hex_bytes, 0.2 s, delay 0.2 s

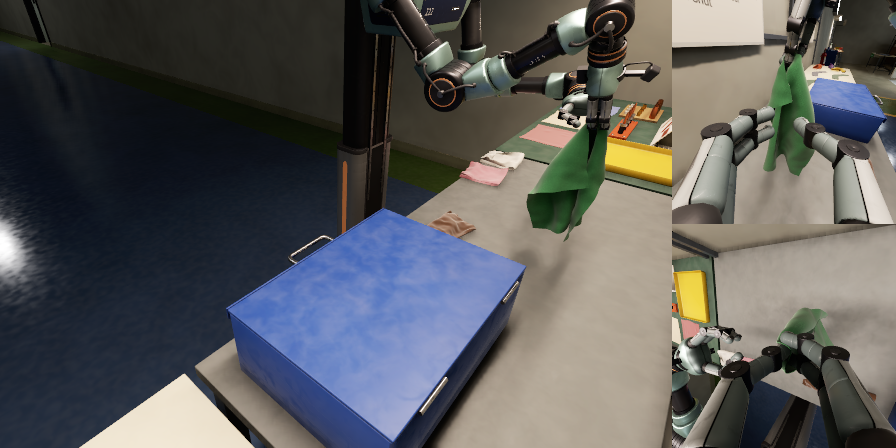R 561 262 822, 39 88 25, -49 43 -76, 0, tips 0 1 144, 12 4 147, -12 3 146. L 616 310 953, -34 18 -93, -94 0 34, 20, tips 0 19 145, 12 -18 147, -12 -18 146. Base. Camera 1458, 0 54 84, 100 0 0

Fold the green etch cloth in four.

7FA7F880481C809945FFF800800800800800800800800800800800800800800800D62800800800800800800800800800800800800
